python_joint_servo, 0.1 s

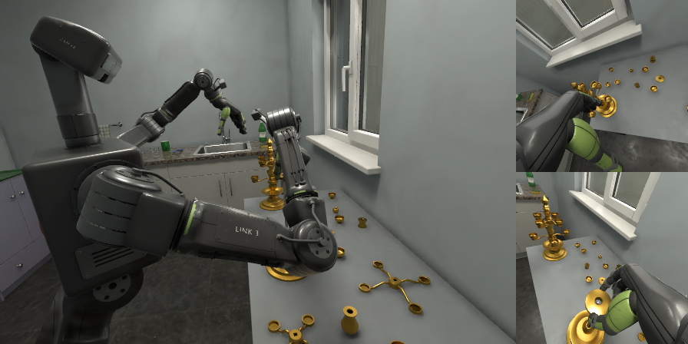R joints 60 24 -32 110 52 -98 56, 508 -64 341, -4 41 -91, 99 11 1, 27, tips 15 17 124, 15 74 125, 6 45 62, -10 43 56, -22 42 51. L joints 103 47 -66 90 78 -100 41, 528 256 449, -10 -3 -100, -100 -3 10, 96, tips 15 12 123, 21 -106 124, 4 -106 125, -13 -107 122, -28 -104 102. Torso joints 452. Base. Camera 5 -625 572, 56 78 -28, 80 -60 -8
right.servo_j([1.046, 0.423, -0.555, 1.928, 0.910, -1.706, 0.972])
right.gripper.move(0.027)
right.move_thumb(0.015, 0.017, 0.124)
right.move_index(0.015, 0.074, 0.125)
right.move_middle(0.006, 0.045, 0.062)
right.move_ring(-0.010, 0.043, 0.056)
right.move_little(-0.022, 0.042, 0.051)
left.servo_j([1.803, 0.827, -1.155, 1.571, 1.359, -1.737, 0.719])
left.gripper.move(0.096)
left.move_thumb(0.015, 0.012, 0.123)
left.move_index(0.021, -0.106, 0.124)
left.move_middle(0.004, -0.106, 0.125)
left.move_ring(-0.013, -0.107, 0.122)
left.move_little(-0.028, -0.104, 0.102)
torso.move(0.452)
base.move(0.000, 0.000, 0.000)

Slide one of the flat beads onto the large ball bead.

right.servo_j([1.017, 0.431, -0.561, 1.939, 0.895, -1.683, 0.968])
right.gripper.move(0.011)
right.move_thumb(0.016, 0.032, 0.122)
right.move_index(0.016, 0.060, 0.122)
right.move_ring(-0.011, 0.043, 0.056)
right.move_little(-0.022, 0.042, 0.050)
